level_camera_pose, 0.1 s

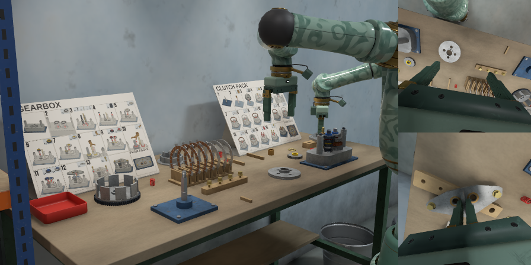R 521 415 1853, 1 100 -1, -18 -1 -98, 8. L 251 248 1361, -1 100 0, -74 0 -67, 110. Base. Camera 466, 0 22 98, 100 0 0
R630604713501600499482499402008 L563562590499600500426500433110 B500500500

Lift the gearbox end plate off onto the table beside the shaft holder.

R630604713501600499482499402000
